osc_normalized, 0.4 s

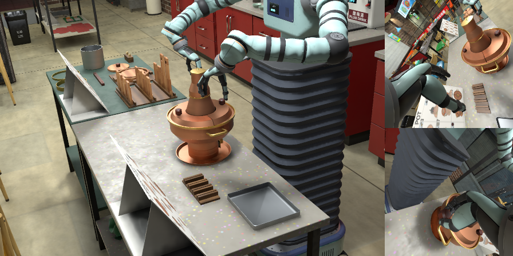R 366 -204 1024, 0 0 -100, -44 90 0, 17, tips 13 25 104, 18 56 105, 3 53 104. L 497 289 1123, -1 0 -100, -51 86 0, 68, tips 12 1 105, 18 -79 105, 3 -79 106. Base. Camera 1073 1561 1687, -32 -84 -44, -92 39 -7

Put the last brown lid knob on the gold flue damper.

[0.105, 0.338, 0.285, 0.002, 0.006, -0.019, 0.95, 0.000, 0.000, 0.000, 0.000, 0.000, 0.000, 0.000, 0.000, 0.000, -0.093, -0.278, -0.021, -0.281, 0.383, 0.401, -0.83, 0.000, 0.010, 0.000, 0.000, -0.009, 0.000, 0.000, -0.009, 0.000, 0.000, 0.000, 0.000]
